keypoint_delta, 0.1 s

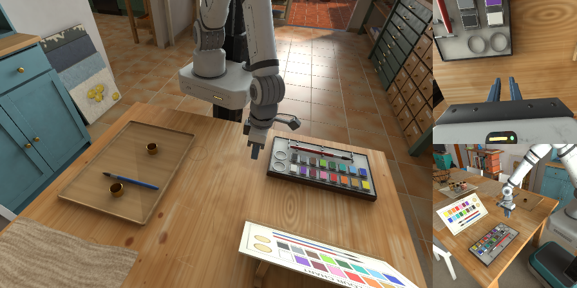R 129 504 480, 1 100 0, -30 0 -95, 18. Camera 574, 1 70 72, 100 -1 0

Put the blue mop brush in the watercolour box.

R445500490498501500498501500
